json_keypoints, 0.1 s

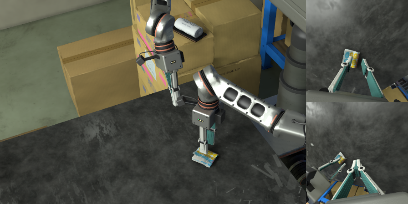R 570 54 121, -1 38 -93, 3 -93 -38, 0. L 531 207 41, 3 2 -100, -81 -59 -3, 35. Camera 988 1147 1227, -21 -70 -69, -93 36 -8
{"right": {"points": [571.1, 9.0, 232.1, 569.6, 63.5, 124.7, 570.3, 45.0, 117.2]}, "left": {"points": [527.9, 205.0, 161.0, 509.0, 190.8, 40.2, 553.2, 223.3, 41.9]}}

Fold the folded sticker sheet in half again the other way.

{"right": {"points": [571.3, 8.7, 232.1, 570.0, 63.3, 124.7, 570.6, 44.5, 117.1]}, "left": {"points": [526.5, 204.1, 176.0, 506.7, 188.9, 55.5, 550.9, 221.4, 56.6]}}
